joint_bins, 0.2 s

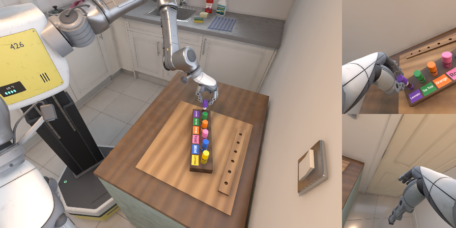R joints 81 37 -47 92 -126 97 -120, 661 -26 327, 0 0 -100, 100 0 0, 104, tips 9 -10 133, 25 112 135, 7 113 135, -11 113 131. L joints 73 108 -114 125 28 -48 112, 479 585 133, 2 -1 -100, -73 -69 -1, 15, tips 16 -34 134, 26 -67 135, 6 -64 135, -11 -46 60. Torso joints 814. Base. Camera 843 67 699, -52 44 -73, 64 77 0

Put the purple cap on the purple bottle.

128 128 128 128 128 128 128 255 128 128 128 128 128 128 128 128 128 128 128 128 123 125 126 125 119 131 137 1 128 128 128 128 128 128 128 128 128 128 128 128 128 128 128 128
